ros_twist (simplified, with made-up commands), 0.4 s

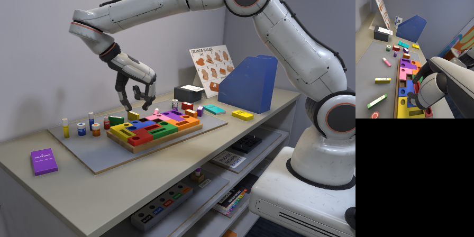R 616 122 863, 11 -9 -99, -61 -79 0, 18, tips 22 38 175, 23 93 177, 9 62 103, -14 57 91, -30 56 83. Base. Camera 13 748 1158, 53 -76 -36, -81 -58 3

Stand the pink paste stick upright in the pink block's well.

twist: {linear: {x: 0.032, y: -0.030, z: 0.001}, angular: {x: -0.05, y: -0.06, z: 0.64}}
gripper: {position: 0.026}
thumb: {thumb_x: -0.001, thumb_y: -0.013, thumb_z: 0.004}
index: {index_x: -0.002, index_y: 0.014, index_z: 0.003}
middle: {middle_x: 0.000, middle_y: 0.000, middle_z: 0.006}
ring: {ring_x: -0.002, ring_y: -0.001, ring_z: 0.007}
little: {little_x: 0.000, little_y: -0.001, little_z: 0.006}
cmd_vel: {linear: {x: 0.000, y: 0.000}, angular: {z: 0.000}}
